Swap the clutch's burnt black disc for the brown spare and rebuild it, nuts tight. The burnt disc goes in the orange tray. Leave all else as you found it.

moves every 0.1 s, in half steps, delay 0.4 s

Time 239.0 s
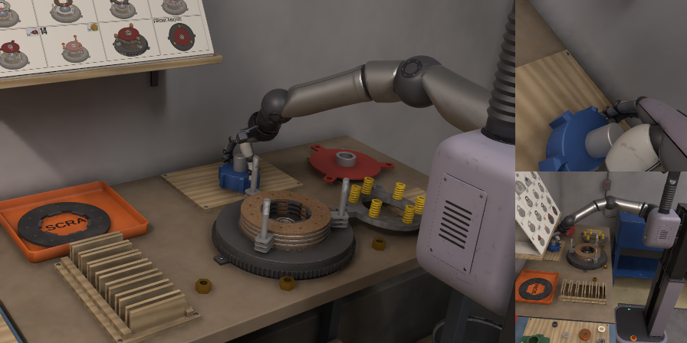C524 R503658597500600500442500581072t513497604i520582605m505582605r492534554e580585542

Rr500500498
hold
R503494493r500500498
R503486493
R503474493
R503462493i498473499r500501499
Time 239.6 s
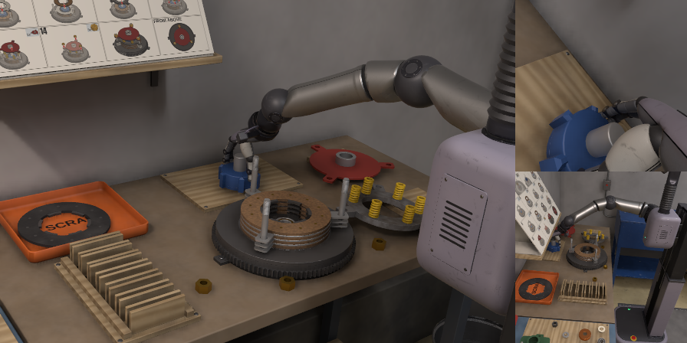C524 R503658597501600500441501581071t513498604i520582605m505582605r492534550e580585542

R505442489
R506418485e504482500
R507400483r499501499e509474499
R509390484
R508386480
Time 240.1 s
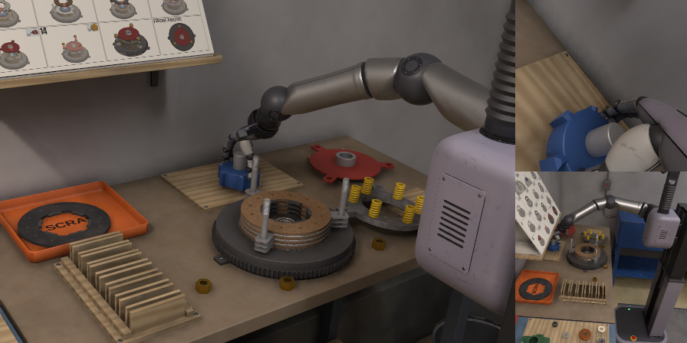C524 R503655597501600500441501581071t513499604i520582605m505582605r492535548e580582542

R508384480500502500500
R513394464
R525410441
R534436412e538442488
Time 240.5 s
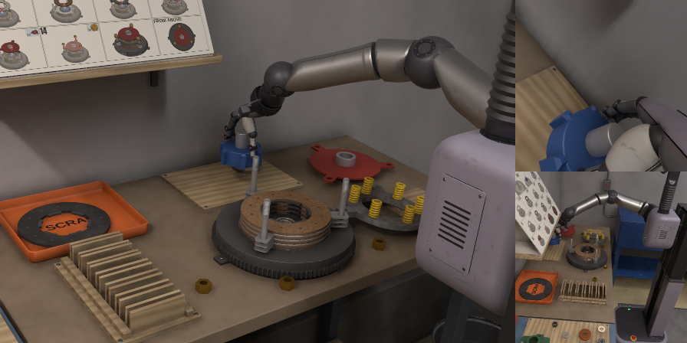C524 R504640596500600500442500581071t513499604i520582605m505582605r491536547e585573542

R545462393502500501500e545442486
R548484379
R551494374
R551498372
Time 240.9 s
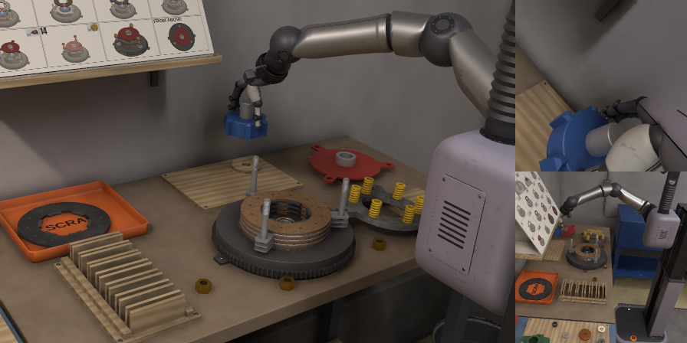C524 R506623590500600500442501582071t513499604i521582605m505582605r491536547e591560539

R553498373e526458470
R552500374e520464472
R551502378e516470472
R541516396
